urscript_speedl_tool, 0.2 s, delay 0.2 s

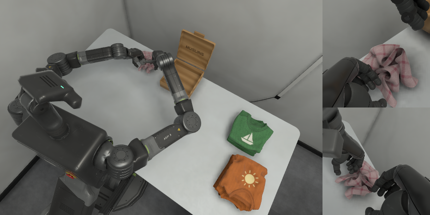R -45 939 684, -15 99 7, -12 -9 99, 30, tips 15 24 124, 21 70 125, 4 70 125, -13 70 121, -28 72 110. L -149 1029 761, 8 99 -6, -56 -1 -83, 26, tips 15 -27 125, 21 -67 125, 4 -67 125, -13 -68 122, -28 -70 109. Base. Camera 1072, -1 91 41, 100 1 0

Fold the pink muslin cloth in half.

speedl(in_tool([0.000, 0.000, 0.000, 0.00, 0.00, 0.00]), a=5) # right
rq_move(174) # right
set_thumb([0.000, 0.000, 0.000]) # right
set_index([0.000, 0.000, 0.000]) # right
set_middle([0.000, 0.000, 0.000]) # right
set_ring([0.000, 0.000, 0.000]) # right
set_little([0.000, 0.000, 0.000]) # right
speedl(in_tool([-0.007, 0.002, 0.045, 0.00, 0.00, 0.00]), a=5) # left
rq_move(186) # left
set_thumb([0.000, 0.000, 0.000]) # left
set_index([0.000, 0.000, 0.000]) # left
set_middle([0.000, 0.000, 0.000]) # left
set_ring([0.000, 0.000, 0.000]) # left
set_little([0.000, 0.000, 0.000]) # left
set_base([0.000, 0.000, 0.00])
